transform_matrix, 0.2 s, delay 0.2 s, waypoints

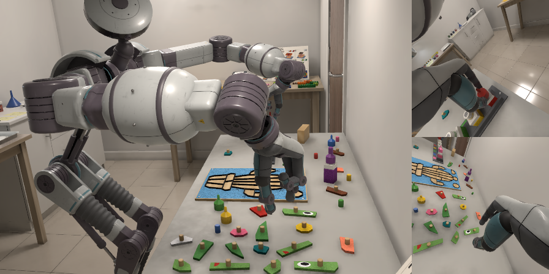R 743 -675 193, 0 0 -100, 62 78 0, 25, tips 21 26 154, 23 89 155, 9 54 93. L 671 341 103, -4 0 -100, 90 -43 -3, 12, tips 22 -35 153, 23 -79 155, 9 -56 77. Base. Camera 766 -1417 557, -21 93 -29, 98 20 -8
right matrix: -0.783 0.622 0.002 0.743 0.622 0.783 0.004 -0.675 0.000 0.005 -1.000 0.193; gripper: 0.025; thumb: 0.021 0.026 0.154; index: 0.023 0.089 0.155; middle: 0.009 0.054 0.093
left matrix: 0.430 0.902 -0.040 0.671 0.903 -0.431 -0.003 0.341 -0.021 -0.035 -0.999 0.103; gripper: 0.012; thumb: 0.022 -0.035 0.153; index: 0.023 -0.079 0.155; middle: 0.009 -0.056 0.077
base: 0.000 0.000 0.000

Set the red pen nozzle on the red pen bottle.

right matrix: -0.781 0.625 0.002 0.743 0.625 0.781 0.007 -0.675 0.003 0.007 -1.000 0.194; gripper: 0.026; thumb: 0.020 0.026 0.153; middle: 0.008 0.054 0.092
left matrix: 0.434 0.900 -0.040 0.671 0.901 -0.435 -0.004 0.341 -0.021 -0.034 -0.999 0.102; gripper: 0.014; thumb: 0.022 -0.034 0.152; index: 0.023 -0.081 0.154; middle: 0.009 -0.056 0.078
